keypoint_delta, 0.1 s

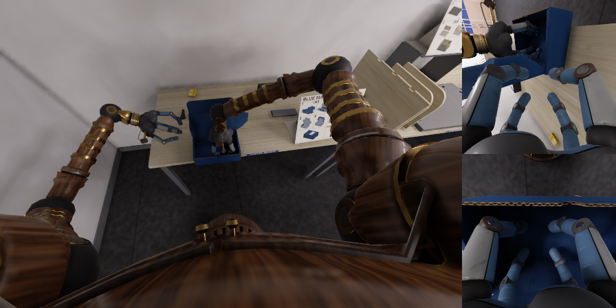R -50 779 481, 0 100 0, -80 0 60, 70, tips 0 -43 179, 40 -2 180, 0 47 180, -45 1 181. L -286 656 514, 83 55 10, -30 58 -76, 60, tips 0 40 179, 40 0 179, 0 -40 178, -40 0 179. Base. Camera 810, 0 87 49, 100 0 0

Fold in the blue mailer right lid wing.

R502450497504500498496500503t500499500i503501500m500499499r500500499 L509491459489511497497508504t500500500i500500500m500500500r500500500 B501500500
